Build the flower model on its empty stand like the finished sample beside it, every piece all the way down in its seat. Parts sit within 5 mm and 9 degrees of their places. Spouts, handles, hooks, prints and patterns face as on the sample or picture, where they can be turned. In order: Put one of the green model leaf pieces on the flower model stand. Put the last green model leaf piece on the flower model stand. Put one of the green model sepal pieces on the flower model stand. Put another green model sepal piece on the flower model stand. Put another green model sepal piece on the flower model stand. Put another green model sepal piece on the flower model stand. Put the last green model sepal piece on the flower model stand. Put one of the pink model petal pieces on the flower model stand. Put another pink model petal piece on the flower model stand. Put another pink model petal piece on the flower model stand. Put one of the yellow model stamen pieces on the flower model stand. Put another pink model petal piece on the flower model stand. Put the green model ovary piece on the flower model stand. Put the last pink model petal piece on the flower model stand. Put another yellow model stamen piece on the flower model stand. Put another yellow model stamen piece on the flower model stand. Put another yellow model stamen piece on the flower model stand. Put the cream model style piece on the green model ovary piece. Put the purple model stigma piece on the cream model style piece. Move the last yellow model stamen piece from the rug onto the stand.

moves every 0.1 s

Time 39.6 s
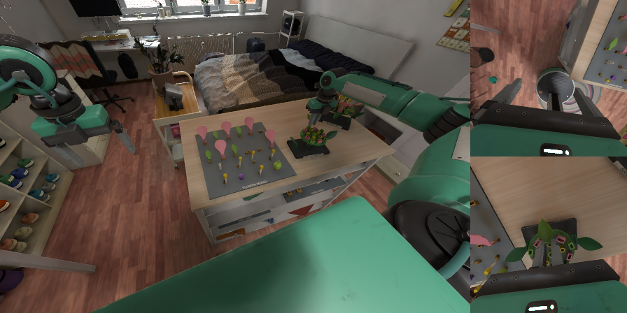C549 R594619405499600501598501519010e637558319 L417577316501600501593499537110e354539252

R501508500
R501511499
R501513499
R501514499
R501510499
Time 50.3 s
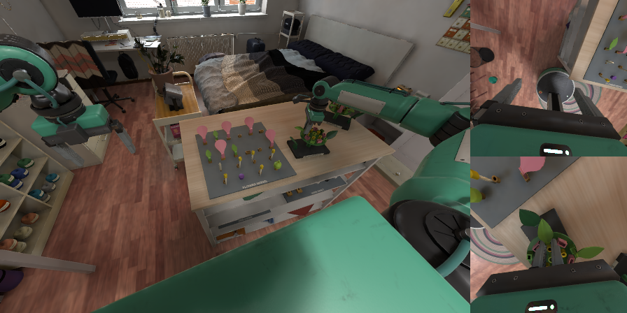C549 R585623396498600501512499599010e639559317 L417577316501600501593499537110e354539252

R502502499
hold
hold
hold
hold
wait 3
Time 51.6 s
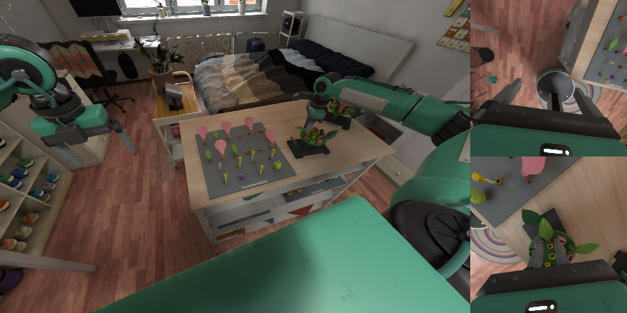C549 R584618395499600501513499599022e639558316 L417577316501600501593499537110e354539252

R478478494500509500500
R464483491499515499500
R452489488499519499500e476496529
R442496487500523499500e470496533
R438502485500525499500e465498536
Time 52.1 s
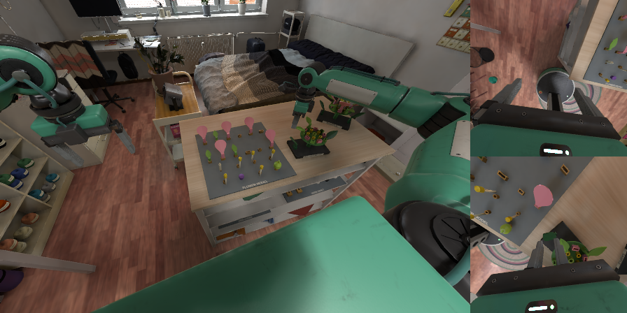C549 R563610391500600500541500591022e633556324 L417577316501600501593499537110e354539252

R436510484499525500500
R437517484499525500500
R437526484499526500500
R438531484499526500500e448510535
R439534484499525500500
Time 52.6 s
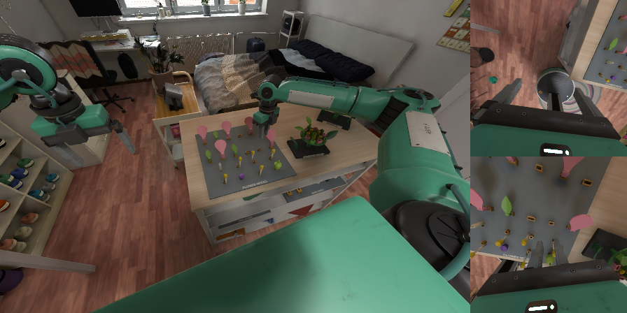C549 R528620382501600498578501562022e613559340 L417576316500600501593499537110e354539252

R443533485500523500500
R451530487500520500500
R461526490500516501500
R473521493500511501500
R484516495500507501500
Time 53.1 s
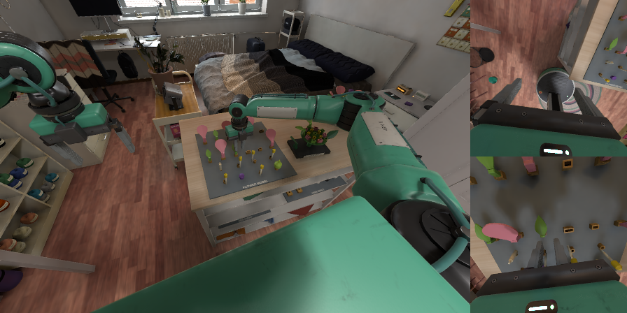C549 R504634376501600496594501534022e594567349 L418576316501600501593499537110e354538252

R493510497500504501500
R498506498
hold
R501501499500500500500
hold
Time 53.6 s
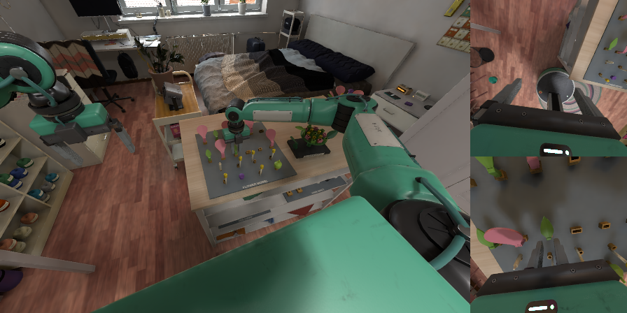C549 R501637375500600496595501530022e592568349 L418576316500600501593499537110e354538252

R502501500
hold
hold
R502504499
R503508499499500500500
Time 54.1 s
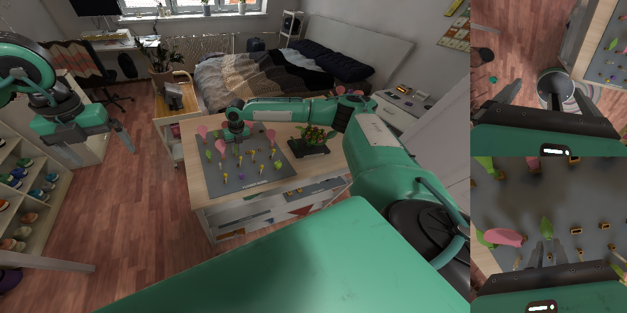C549 R502637376500600496595501530022e592569349 L418576316501600501593499537110e354538252

R503511499
R503512499e488503503
R502510499
R501506499
hold
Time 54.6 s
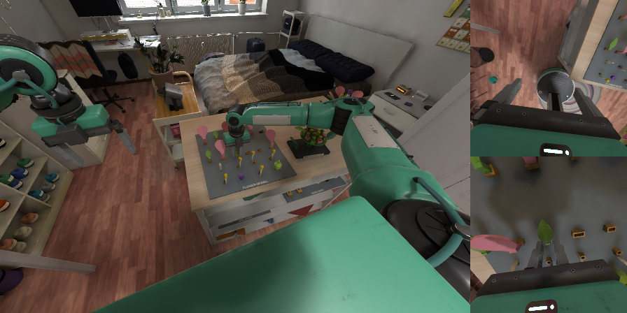C549 R502643375500600495595501530022e592571349 L418577316501600501593499537110e354539252

hold
R502501499500500500494
hold
R502501499500500500494
hold
